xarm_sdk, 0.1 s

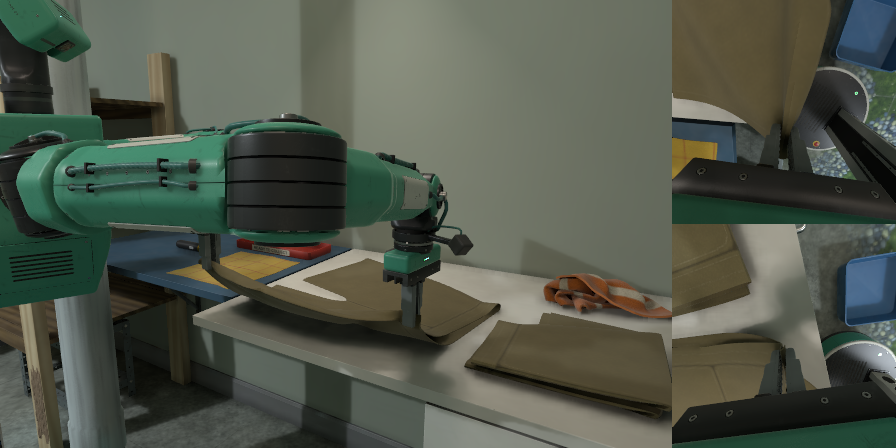R 563 -430 82, 0 -1 -100, -95 -32 0, 6. L 338 -56 122, -1 0 -100, -94 -35 1, 11. Base. Camera 72 -962 383, 53 83 -19, 84 -54 0
right.set_servo_cartesian([562.5, -429.7, 82.2, 179.9, -0.5, -71.6])
right.set_gripper_position(47)
left.set_servo_cartesian([338.3, -56.1, 122.1, 179.6, -0.1, -69.7])
left.set_gripper_position(84)
base.move(0.0, 0.0, 0.0)

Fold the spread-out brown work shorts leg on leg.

right.set_servo_cartesian([537.9, -438.3, 90.7, 179.7, -0.5, -71.6])
right.set_gripper_position(57)
left.set_servo_cartesian([318.9, -62.5, 140.9, 179.4, 0.0, -69.7])
left.set_gripper_position(57)
base.move(0.1, 0.1, 0.0)
